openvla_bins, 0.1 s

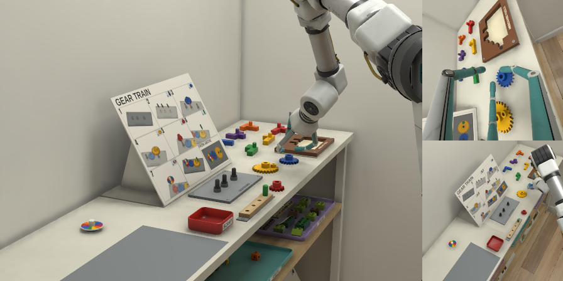R 236 13 2061, -17 42 89, 13 91 -40, 39, tips 0 -26 199, 22 13 200, -22 13 200. Base. Camera 611, 0 -96 -26

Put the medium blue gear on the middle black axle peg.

128 132 129 128 128 128 57 128 128 128 128 128 128 128 128 128 128 128 128
